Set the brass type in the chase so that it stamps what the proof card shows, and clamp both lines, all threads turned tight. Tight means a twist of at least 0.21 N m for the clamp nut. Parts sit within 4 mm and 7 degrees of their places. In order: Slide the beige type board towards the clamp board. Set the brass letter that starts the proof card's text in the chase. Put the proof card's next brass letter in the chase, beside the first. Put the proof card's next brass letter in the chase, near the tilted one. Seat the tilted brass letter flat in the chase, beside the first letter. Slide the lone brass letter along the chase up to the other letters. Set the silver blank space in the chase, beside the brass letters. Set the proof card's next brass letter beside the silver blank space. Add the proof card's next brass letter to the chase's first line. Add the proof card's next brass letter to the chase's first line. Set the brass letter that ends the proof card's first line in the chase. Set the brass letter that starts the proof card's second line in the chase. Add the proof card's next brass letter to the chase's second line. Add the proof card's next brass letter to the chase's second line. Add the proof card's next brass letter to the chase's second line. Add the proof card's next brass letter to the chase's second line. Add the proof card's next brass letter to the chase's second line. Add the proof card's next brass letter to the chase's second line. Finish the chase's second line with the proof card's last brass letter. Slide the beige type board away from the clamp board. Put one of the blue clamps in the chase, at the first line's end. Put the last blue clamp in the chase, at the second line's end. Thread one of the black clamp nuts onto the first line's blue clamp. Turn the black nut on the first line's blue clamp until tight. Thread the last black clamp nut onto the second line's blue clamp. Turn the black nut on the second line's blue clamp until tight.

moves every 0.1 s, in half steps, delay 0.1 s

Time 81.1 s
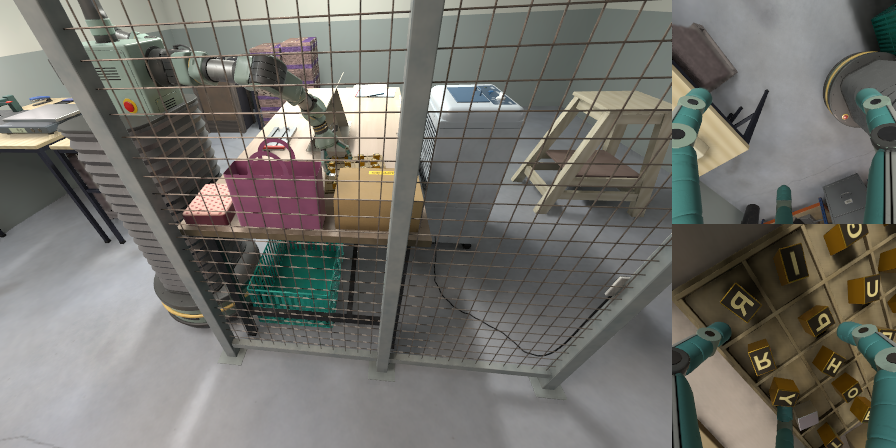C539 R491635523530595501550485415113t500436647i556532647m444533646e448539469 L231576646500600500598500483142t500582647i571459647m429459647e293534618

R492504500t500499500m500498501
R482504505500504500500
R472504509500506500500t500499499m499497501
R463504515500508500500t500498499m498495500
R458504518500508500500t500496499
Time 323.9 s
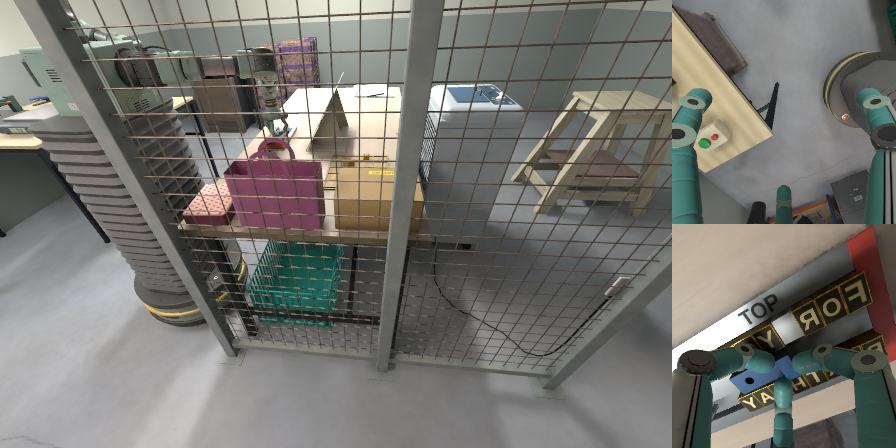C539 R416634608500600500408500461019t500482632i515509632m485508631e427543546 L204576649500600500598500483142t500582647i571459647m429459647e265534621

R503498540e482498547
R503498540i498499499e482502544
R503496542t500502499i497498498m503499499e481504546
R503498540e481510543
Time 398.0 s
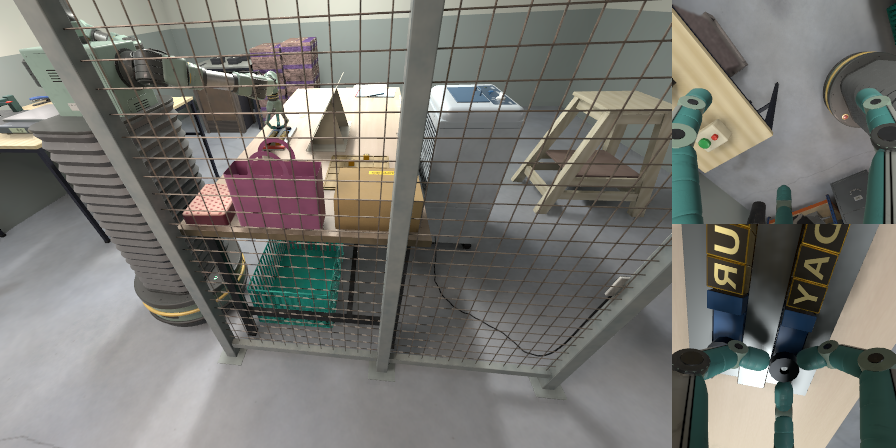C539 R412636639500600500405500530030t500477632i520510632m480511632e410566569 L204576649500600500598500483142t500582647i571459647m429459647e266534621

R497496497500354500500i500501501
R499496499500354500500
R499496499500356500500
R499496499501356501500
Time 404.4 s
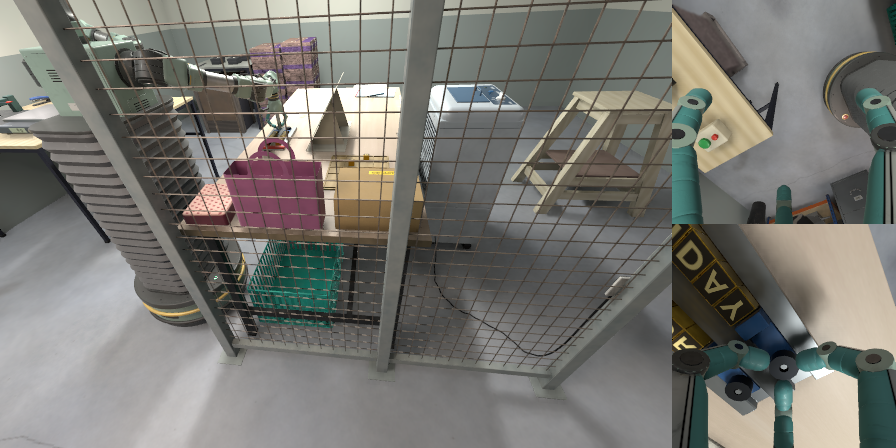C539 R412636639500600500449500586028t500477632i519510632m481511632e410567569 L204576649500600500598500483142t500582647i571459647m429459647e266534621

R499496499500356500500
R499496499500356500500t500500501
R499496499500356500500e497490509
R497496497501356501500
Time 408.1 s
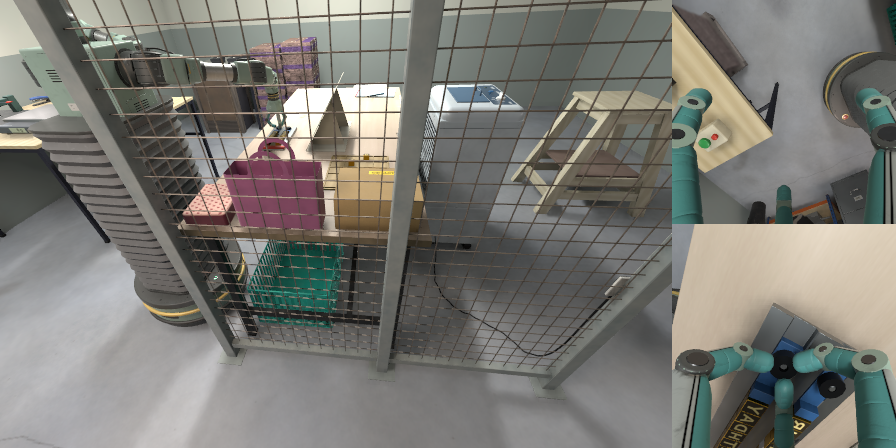C539 R412635639499600500594501466021t500481632i516509632m484509632e412556571 L204576649500600500598500483142t500582647i571459647m429459647e266534621

R497498497499644499500
R497498497499644499500t500507497i491495495m508494495
R499498499501644499500
R499498499501642499500t500507496i490494494m510493494
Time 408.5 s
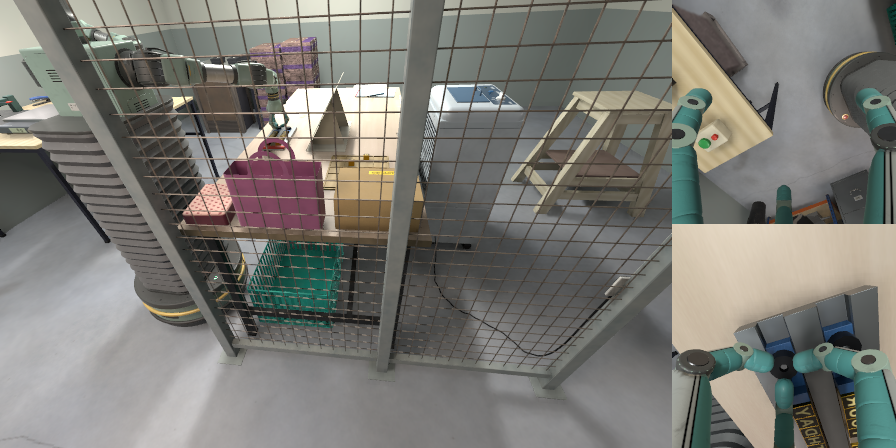C539 R412635639499600500538500407021t500481632i516509632m484510632e412557571 L204576649500600500598500483142t500582647i571459647m429459647e265534621

R497500497500642500500
R497500497500644500500
R499500499500644500500
R499500499499644499500
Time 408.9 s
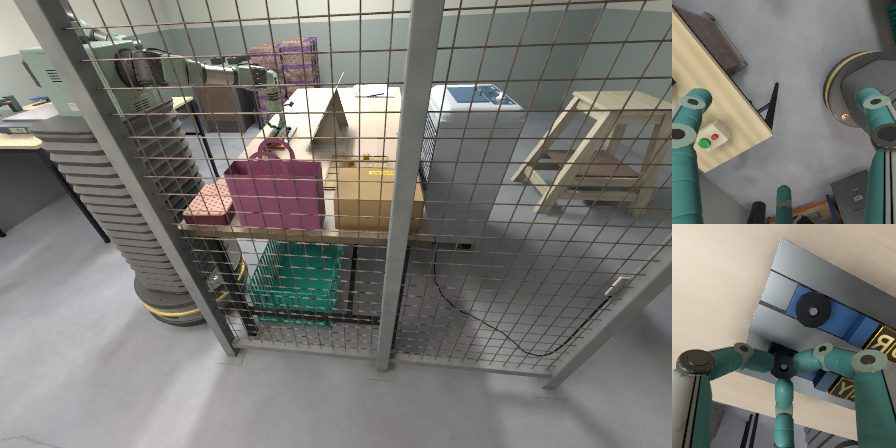C539 R412635639499600500466500406021t500481632i516509632m484510632e412559570 L204576649500600500598500483142t500582647i571459647m429459647e265534621

R497500500499644499500
R499498499499644499500e487526504
R499498499500644500500
R499498499500642500500
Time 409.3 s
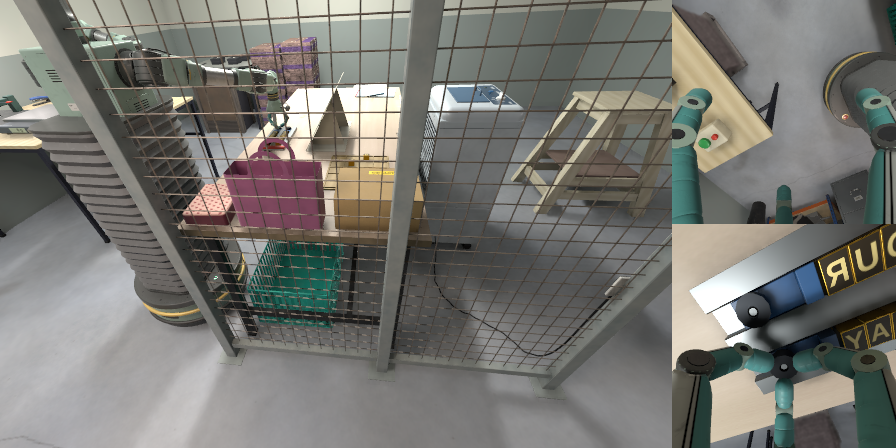C539 R412635639500600500404500472021t500481632i516509633m484510632e411563569 L204576649500600500598500483142t500582647i571459647m429459647e265534621

R499498499500642500500
R499498499500644500500
R499498499500644500500i489495493m509492494
R499498499500644500500
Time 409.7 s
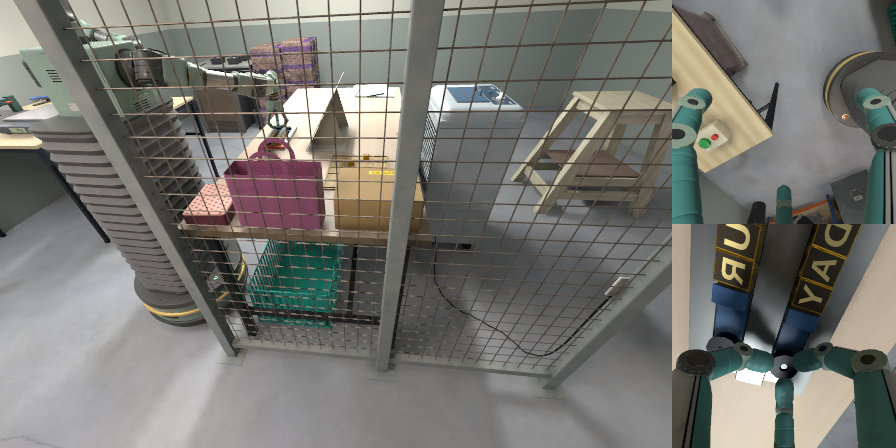C539 R412635639500600500415500553021t500481632i516509633m484510632e410566569 L204576649500600500598500483142t500582647i571459647m429459647e265534621

R499498499499644499500
R499498499499644499500
R499498499499644499500
R499498499501622499500t500504498i494497497m505496497
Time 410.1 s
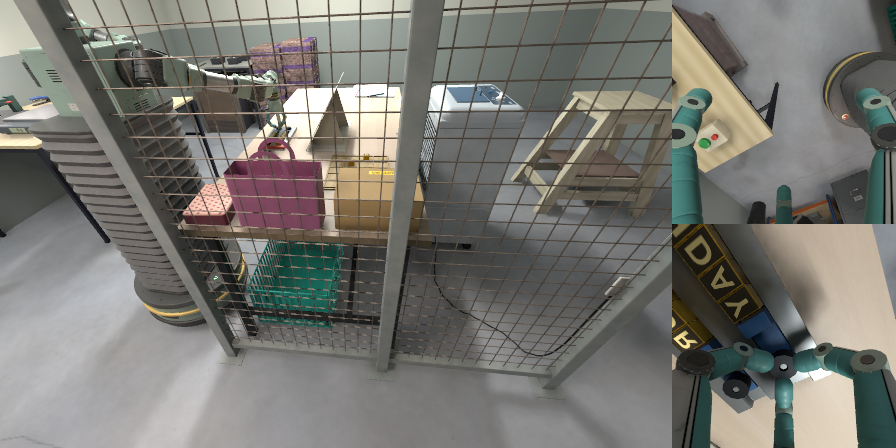C539 R412635639500600500482500598021t500481632i516509633m484509632e409569569 L204576649500600500598500483142t500582647i571459647m429459647e265534621

R499498499501582499500t500501500i500500501m501500500
R499498499500518500500t500499500i501501500m499501500
R497498497500446500500t500497500i503502500m497502500
R497500497500392500500t500496500i504503500m496502500
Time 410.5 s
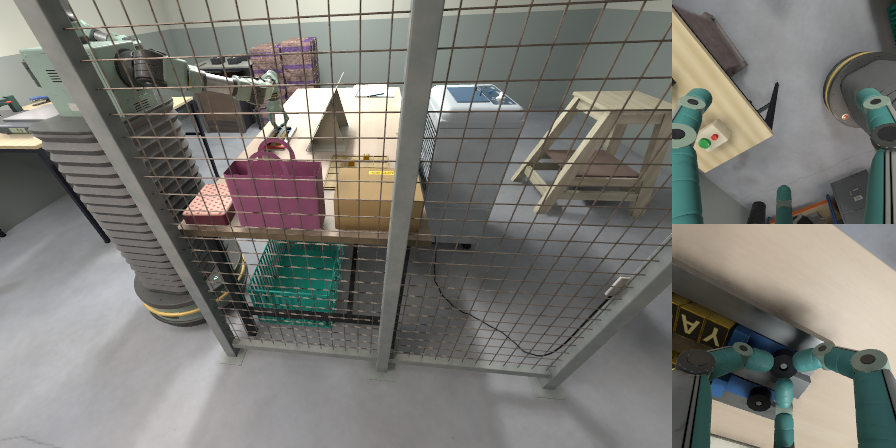C539 R412636639500600500506500600023t500479632i517509633m483510632e408570569 L204576649500600500598500483142t500582647i571459647m429459647e265534621

R497498497500364500500i503502500m497502500
R499496499500356500500i502501500
R499494499500356500500i501501500
R499494499500356500500
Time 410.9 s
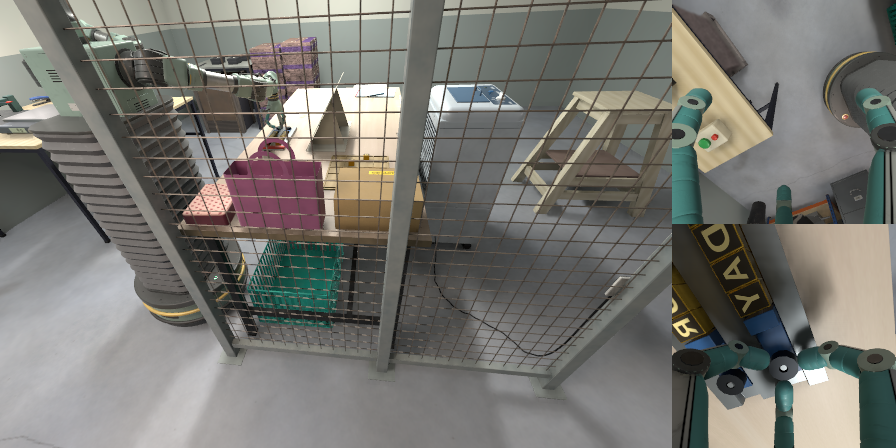C539 R413636639501600500432500574030t500476632i520511633m480512632e410567569 L204576649500600500598500483142t500582647i571459647m429459647e266534621

R497496497500356500500
R497496497500356500500
R497496497500356500500
R497496497500356500500
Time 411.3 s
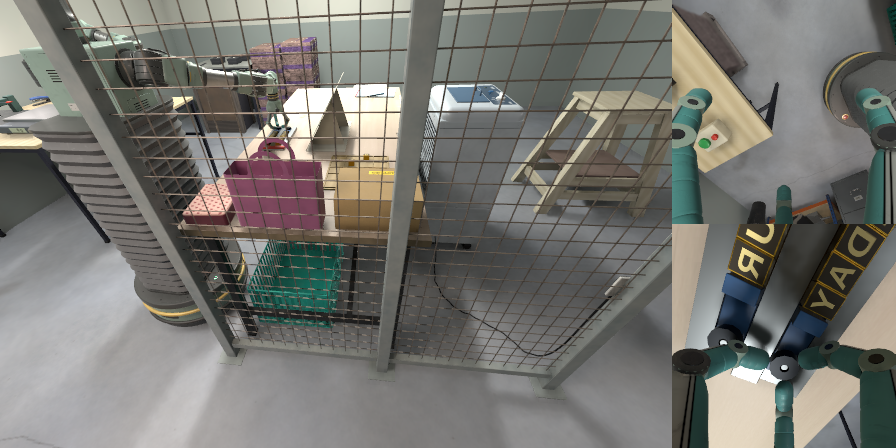C539 R412636639500600500400500498031t500476632i520512633m480512632e411563569 L204576649500600500598500483142t500582647i571459647m429459647e266534621

R497496497500356500500
R499496499500356500500
R499496499500356500500
R499496499500354500500
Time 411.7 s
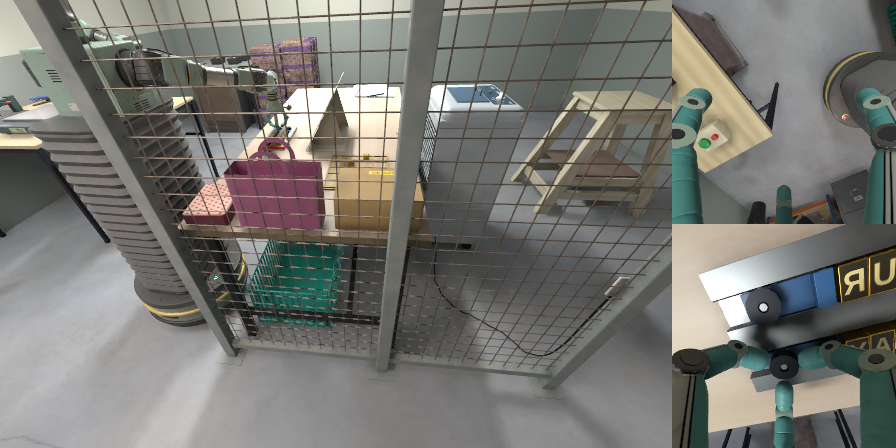C539 R412636639500600500427500432031t500476632i520512633m480512632e411561570 L204576649500600500598500483142t500582647i571459647m429459647e266534621

R497496497500354500500
R497496497500354500500
R497496497500356500500
R497496497500356500500
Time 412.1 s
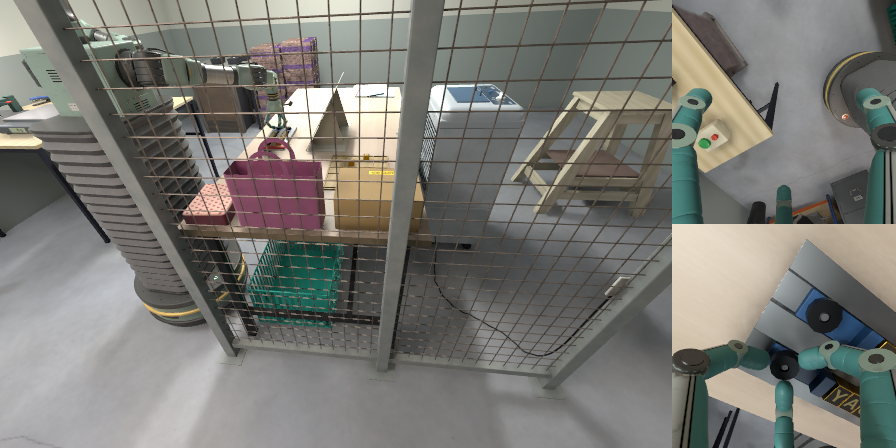C539 R412636639500600500514500401031t500476632i520512633m480512632e412558571 L204576649500600500598500483142t500582647i571459647m429459647e266534621

R497496497500356500500
R497496497500356500500
R499496499500356500500
R499496499500356500500e493498507
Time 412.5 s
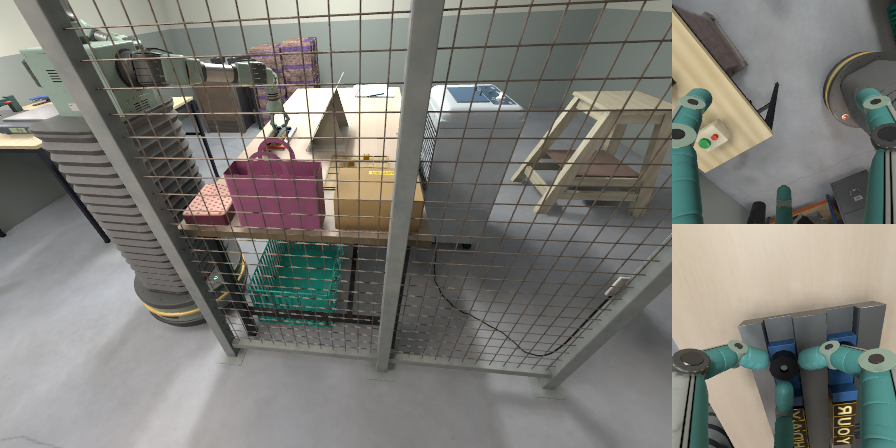C539 R412636639500600500583500444031t500476632i520512633m480512632e412555571 L204576649500600500598500483142t500582647i571459647m429459647e266534621

R499496499500354500500
R497496497500354500500
R497496497500354500500
R497496497500356500500t500505500i495497500m504497500
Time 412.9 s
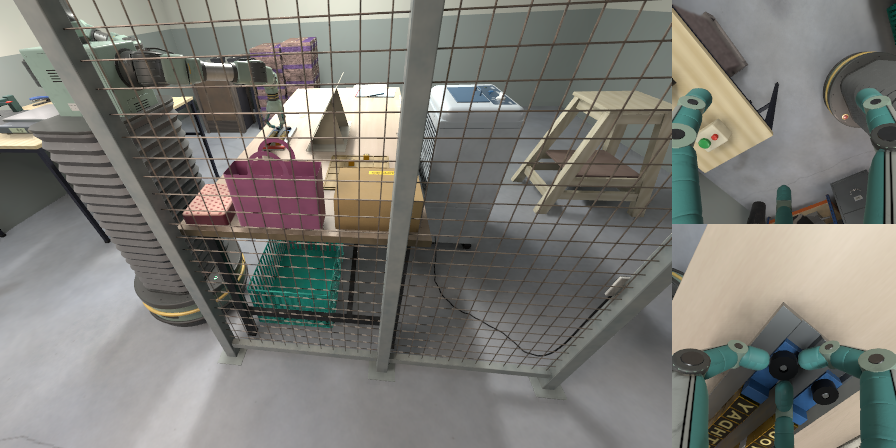C539 R412636639500600500599500515031t500476632i520512633m480512632e412555572 L204576649500600500598500483142t500582647i571459647m429459647e266534621

R497496497500356500500
R497496497500382500500t500505500i495497500m504497500
R499496499500426500500t500499500i499499499m501500500
Rt500501499i496497497m505499497
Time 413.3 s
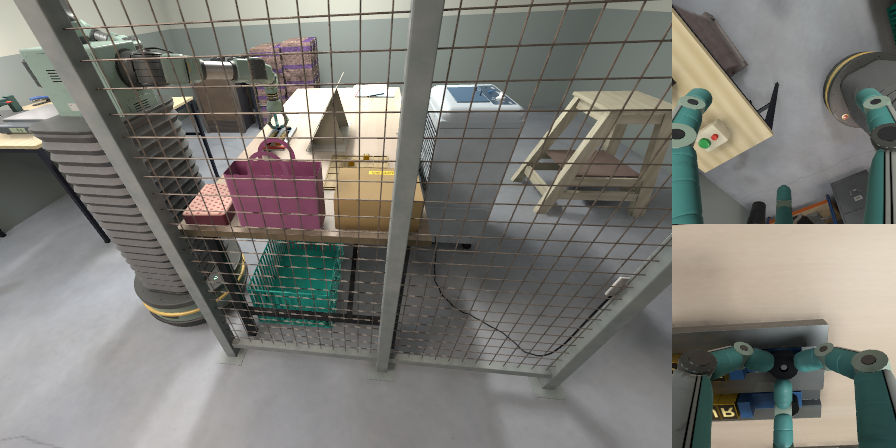C539 R412635639500600500557500582022t500481633i516510633m483509633e412552572 L204576649500600500598500483142t500582647i571459647m429459647e266534621

Rt500501498
Rt500503498i495497497m504497497
Rt500503499m504497498
R497498497500506500500
R497498497500546500500t500504499i494497497m505497497
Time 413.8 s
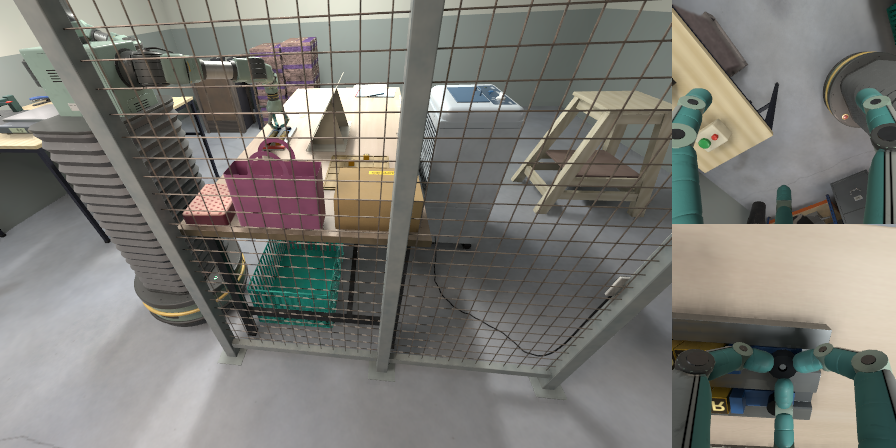C539 R412635640500600500554500584021t500481632i516509632m484509632e412552572 L204576649500600500598500483142t500582647i571459647m429459647e266534621

R497498497500590500500t500504498i494496496m506496496
R497498497500626500500i493496496m507495496
R497498497500640500500t500505497i492495495
R497498497500644500500i491495495m508494495
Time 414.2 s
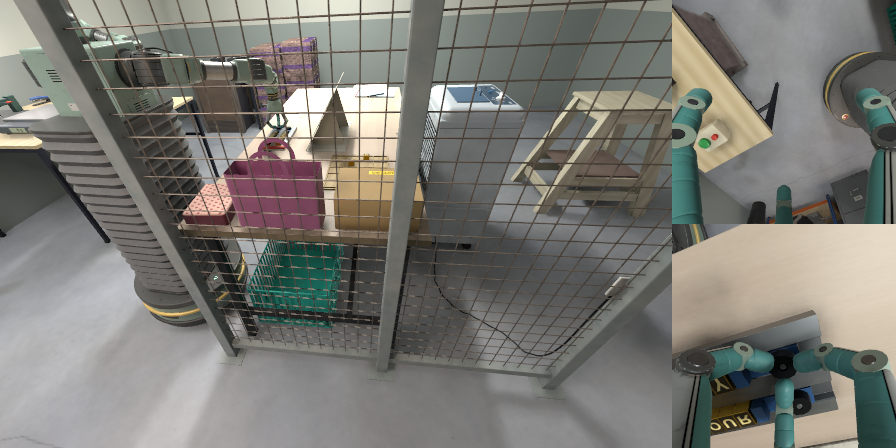C539 R413636640500600500592500539021t500481632i516509632m484510632e412554572 L204576649500600500598500483142t500582647i571459647m429459647e266534621

R497498497500646500500t500506497i490495494m509494494
R497498497500644500500
R497498497500644500500t500507496i489494493m510493493
R496498499499644499500
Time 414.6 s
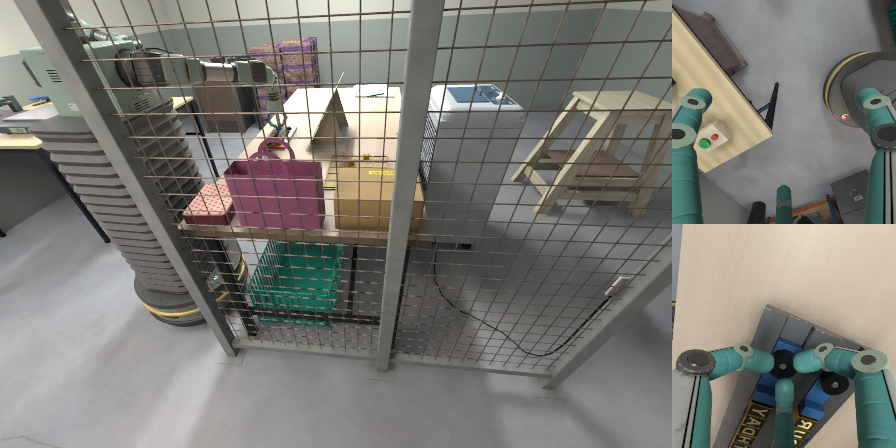C539 R413636639499600500590501457021t500481632i516509632m484510632e412555571 L204576649500600500598500483142t500582647i571459647m429459647e266534621

R496498499499644499500
R496498499499644499500
R496498499501644499500
R496498499501644499500
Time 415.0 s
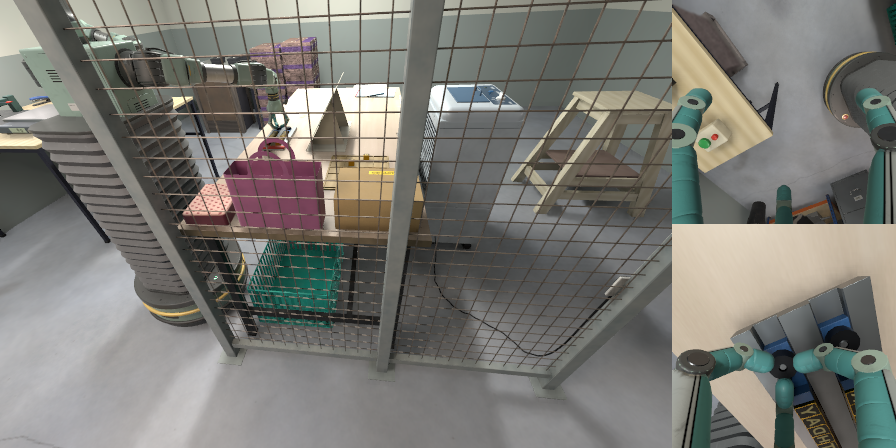C539 R412636639500600500528500404021t500481632i516509632m484510632e412557571 L204576649500600500598500483142t500582647i571459647m429459647e266534621

R497498500501644499500e492526503
R497498500500644500500
R497498500500644500500
R497498500500642500500
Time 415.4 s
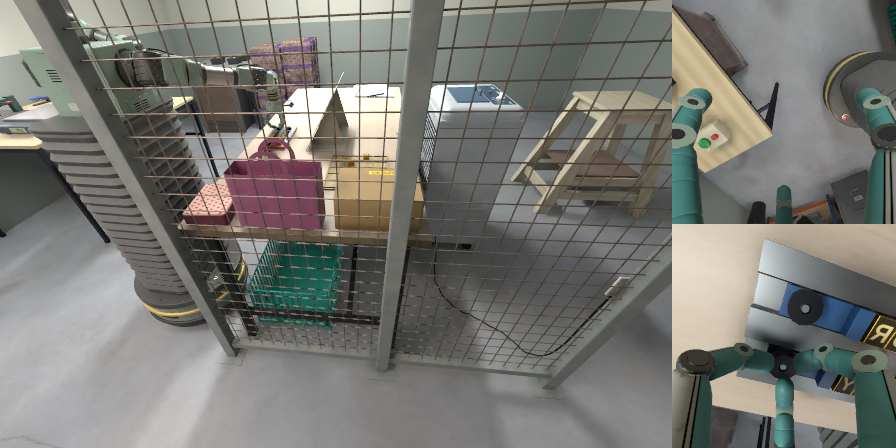C539 R412636639500600500447500415021t500481632i516509632m484510632e411561570 L204576649500600500598500483142t500582647i571459647m429459647e265534621

R497498500500642500500
R497498500500642500500
R499498499500644500500
R499498499500644500500
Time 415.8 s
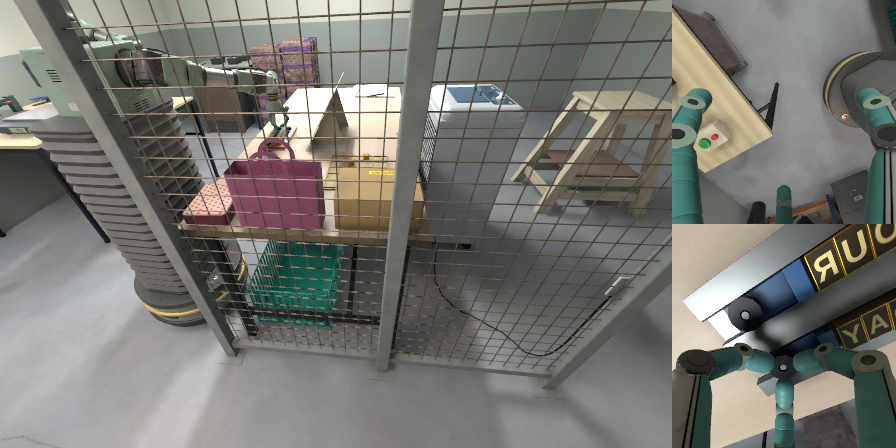C539 R412636639500600500402500482021t500481632i516509632m484510632e411563569 L204576649500600500598500483142t500582647i571459647m429459647e265534621

R499498499499644499500
R499496499499644499500
R499496499500644500500
R499496499501644499500
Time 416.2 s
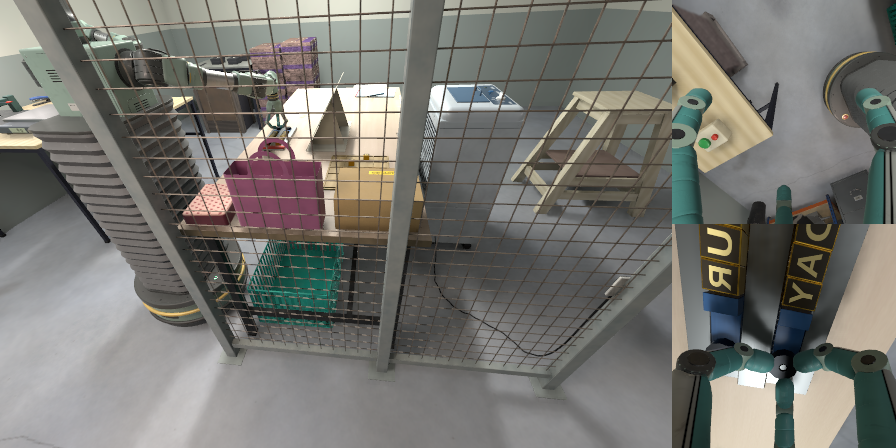C539 R412636639500600500421500561021t500481632i516509632m484510632e410566569 L204576649500600500598500483142t500582647i571459647m429459647e265534621

R499496499501644499500
R499496499500644500500
R499496499500636500500t500505498i491496495m508494495
R499496499500602500500t500502499i497498498m503498498
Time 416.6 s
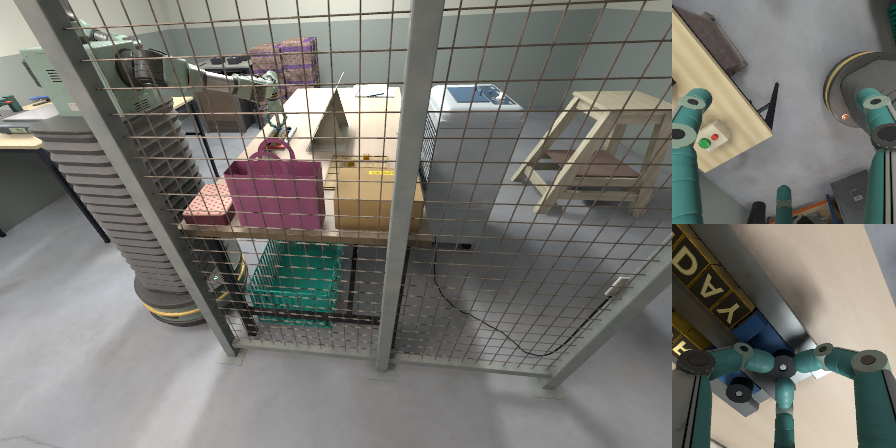C539 R412636640500600500492500600021t500481632i516509633m484510632e409569569 L204576649500600500598500483142t500582647i571459647m429459647e265534621

Rt500499500i501500500m499500500
R497498497500482500500t500498500i502501500m498501500
R497498497500418500500t500496500i503502500m496502500
R497498497500374500500i503502500
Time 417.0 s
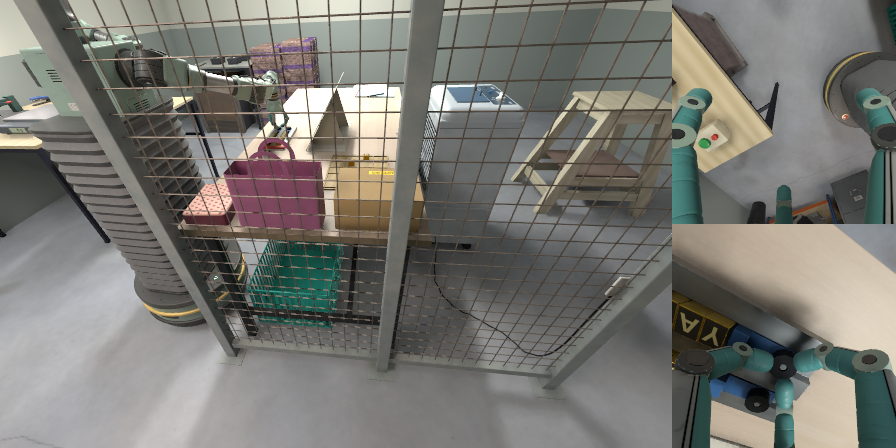C539 R412636639500600500498500600025t500479632i517510633m482511632e409570569 L204576649500600500598500483142t500582647i571459647m429459647e266534621

R499496499500358500500
R497496497500356500500i502501500
R499496499500356500500
R497496497500356500500
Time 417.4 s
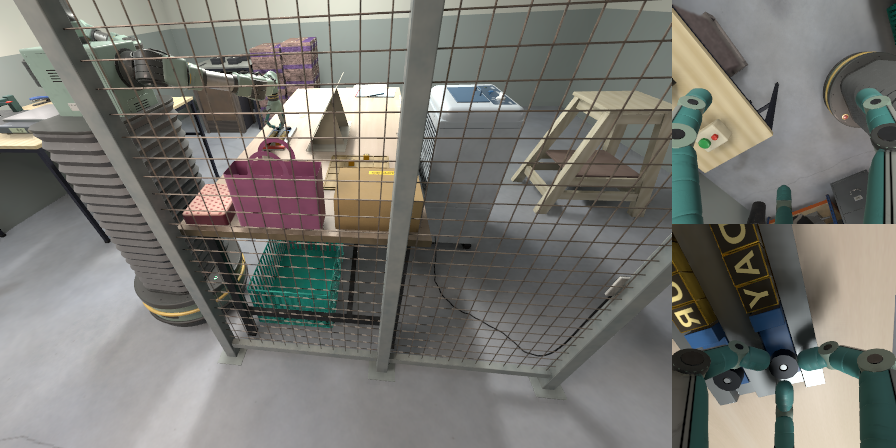C539 R412636639500600500425500566030t500477632i520511633m480512632e410566569 L204576649500600500598500483142t500582647i571459647m429459647e266534621

R499496499501356501500
R497496497501356501500
R497496497500356500500
R497496497500354500500m499500500
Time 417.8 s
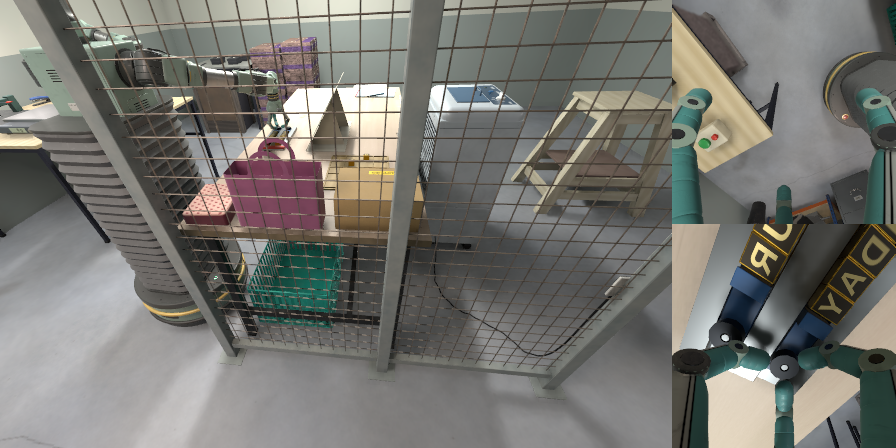C539 R412636639500600500401500488030t500477632i520511633m480512632e411563570 L204576649500600500598500483142t500582647i571459647m429459647e266534621

R499496499500354500500
R500496497500356500500
R500496497500356500500e494494509
R499496496500356500500
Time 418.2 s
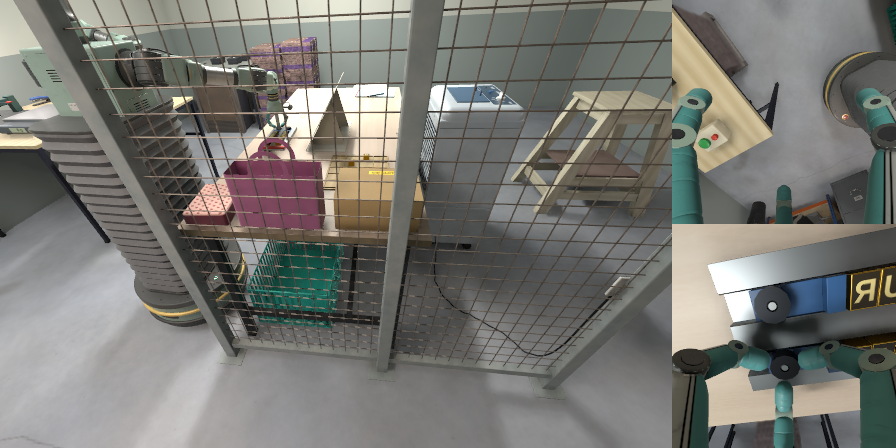C539 R412636640500600500443500418031t500477632i520511633m479512632e411560570 L204576649500600500598500483142t500582647i571459647m429459647e266534621

R497496497500356500500
R497496497501356501500
R499496499501354501500
R497496497500354500500
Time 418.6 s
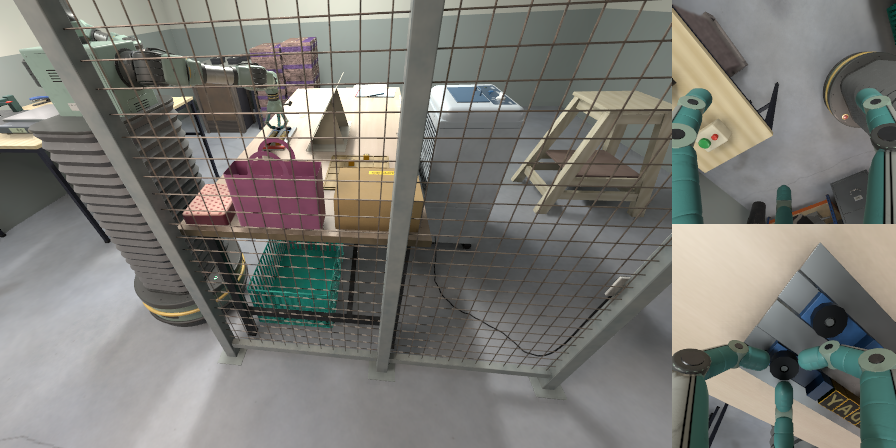C539 R412636639499600500524500403031t500477632i520511633m479512632e412558571 L204576649500600500598500483142t500582647i571459647m429459647e266534621

R497496497500354500500
R496496499500356500500
R497496497500356500500
R499496499501356501500
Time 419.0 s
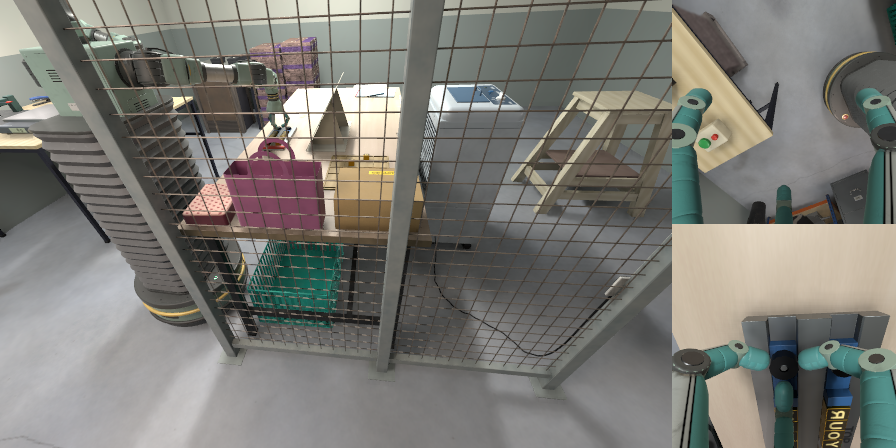C539 R412636639500600499583500444031t500477632i520511633m479512632e411556571 L204576649500600500598500483142t500582647i571459647m429459647e266534621

R499496499501356501500
R497496497500356500500
R497496497500356500500t500504500i496498500m504498500
R497496497500354500500t500505500m509495500
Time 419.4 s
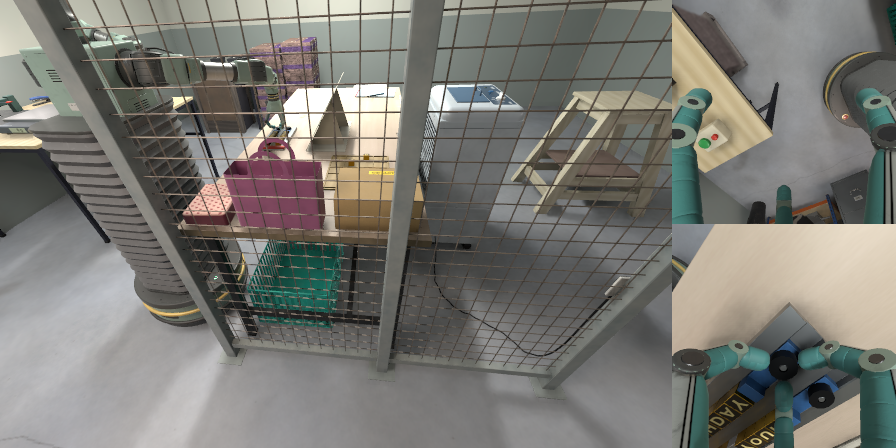C539 R412636639500600500594500535029t500478632i520511633m480511632e412554572 L204576649500600500598500483142t500582647i571459647m429459647e266534621

R497496497500362500500i496498500m504498500
R499496499500402500500t500503501i496498500m500500499
R496496499500448500500t500500499i498498498m502499498
Rt500502498i496497497m506497497
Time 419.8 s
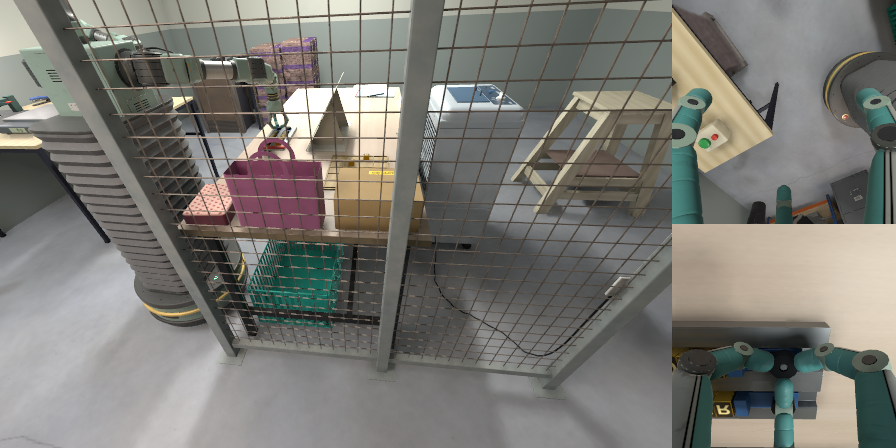C539 R412636639500600500555500584021t500481633i515509633m483510632e411552573 L204576649500600500598500483142t500582647i571459647m429459647e266534621

hold
Rt500503498m507496497
R497498497t500504498i495498497
R497498497500524500500t500505498i494497497m507496497
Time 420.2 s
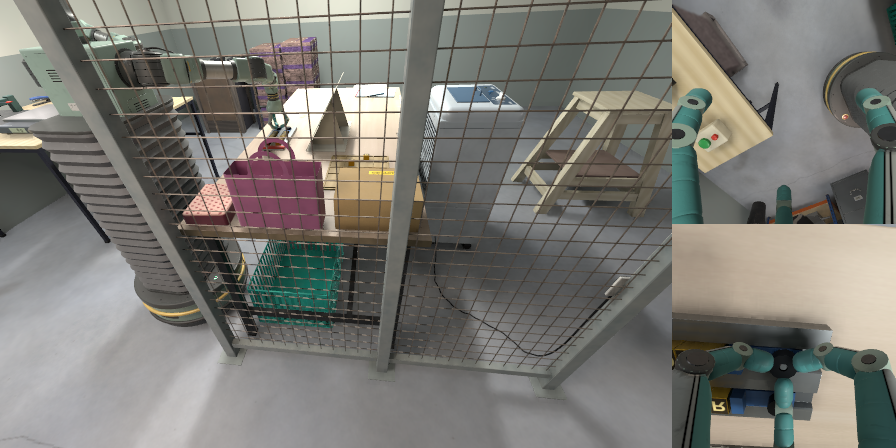C539 R412636640500600500554500584021t500480632i516509632m484509632e411552573 L204576649500600500598500483142t500582647i571459647m429459647e266534621

R497498497500566500500t500505497i493497496m508495496
R497500497500604500500t500506497i492497496
R497500497500626500500t500506496i491496495m509494495
R497500497500634500500t500507496i490496494m510493494
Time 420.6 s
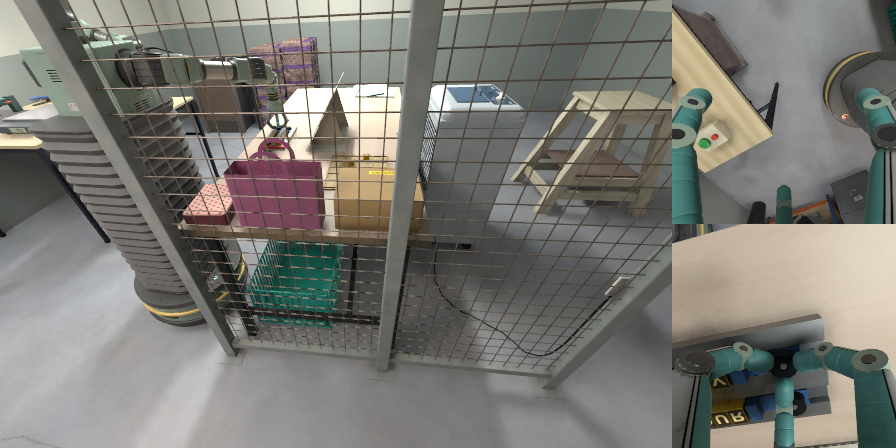C539 R412636639500600500581500558021t500481632i516509632m485509632e411553573 L204576649500600500598500483142t500582647i571459647m429459647e266534621

R497500497500636500500
R497500497500630500500t500508495i489495493m511492493
R497500497500618500500
R497500497500606500500t500509494i487494492m512491492
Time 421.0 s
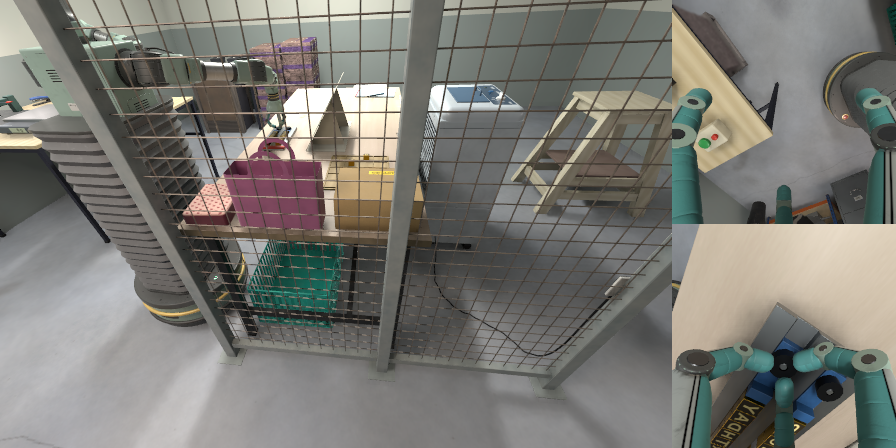C539 R412636639499600500597500477021t500481632i517509632m485509632e412555572 L204576649500600500598500483142t500582647i571459647m429459647e266534621

R499500499500598500500
R499500499499596499500t500510494i486494491m513490491
R497500500499596499500e490520502
R497500500501596499500t500511493i485493490m514490490
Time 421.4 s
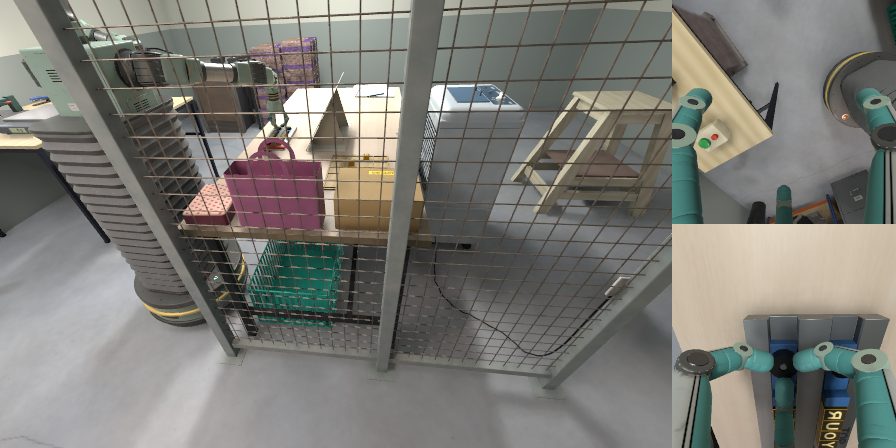C539 R412636639499600499570500428021t500481632i516509632m485509632e411556572 L204576649500600500598500483142t500582647i571459647m429459647e265534621

R499500499501596499500i484493489m515489489
R499500499501596499500t500512492i483492488m516488488
R499500499500596500500
R499500499500596500500t500513491i482492487m517488487
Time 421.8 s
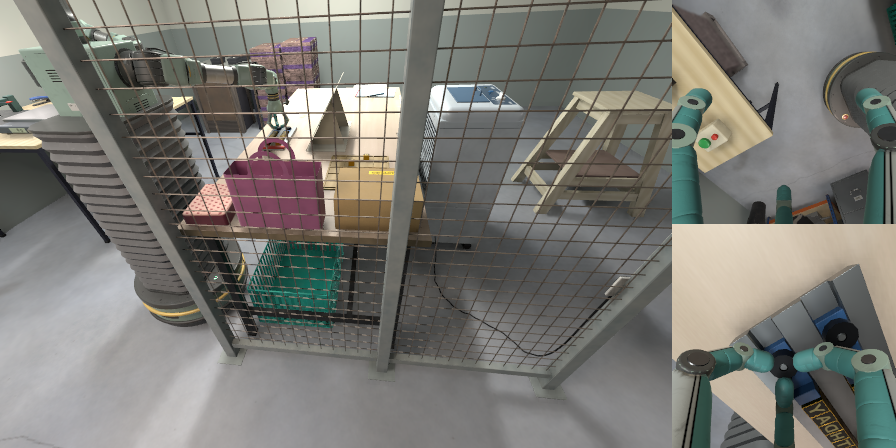C539 R412636639500600500521500402021t500481632i517509632m485510632e412558571 L204576649500600500598500483142t500582647i571459647m429459647e265534621

R499500499500596500500
R499498499500596500500t500514491i481491486m518487486
R499498499500596500500t500514490i480490485m518486485
R499498499500596500500
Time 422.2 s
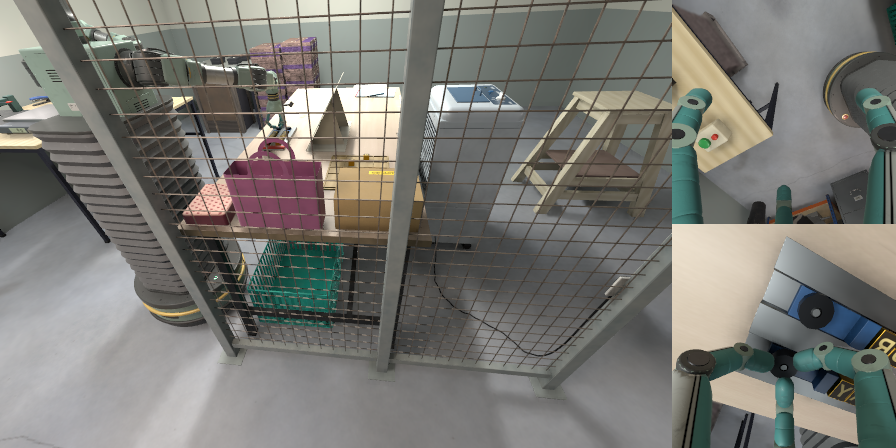C539 R412636639499600500466500406021t500481632i517509632m485510633e411560570 L204576649500600500598500483142t500582647i571459647m429459647e265534621

R499500499499596499500t500515489i479490484m519485484
R499498499499596499500t500516489i478490483m520485483
R499498499499596499500
R499498499501596499500
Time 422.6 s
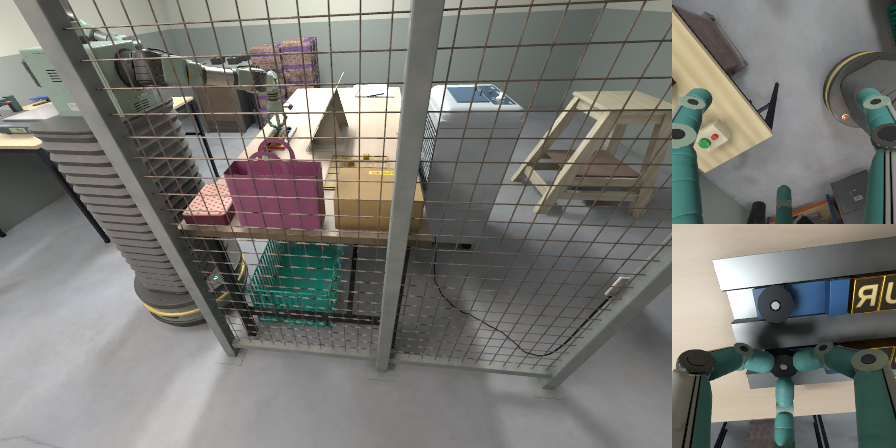C539 R412636639500600500426500432021t500481632i517508633m485510633e411561570 L204576649500600500598500483142t500582647i571459647m429459647e265534621

R499500499501596499500
R499500499500596500500
R499500499500596500500
R499496499500472500500t500516488i475494482m517482483
